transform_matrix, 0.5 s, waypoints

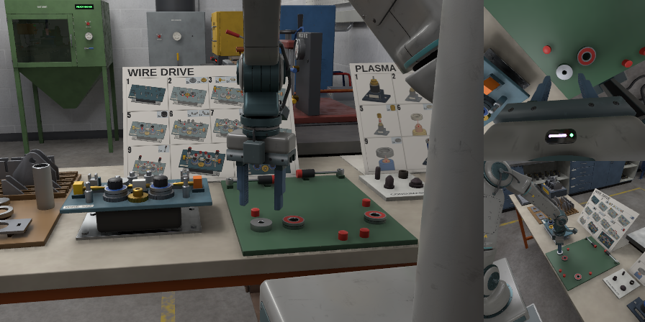R 486 149 64, -1 0 -100, -53 -85 1, 54. Base. Camera -304 320 358, 95 -17 -27, -17 -98 -1
matrix: 0.846 -0.533 -0.006 0.486 -0.533 -0.846 -0.002 0.149 -0.004 0.005 -1.000 0.064; gripper: 0.054
base: 0.000 0.000 0.000

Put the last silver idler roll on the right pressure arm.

matrix: 0.847 -0.531 -0.005 0.486 -0.531 -0.847 -0.001 0.148 -0.003 0.004 -1.000 0.026
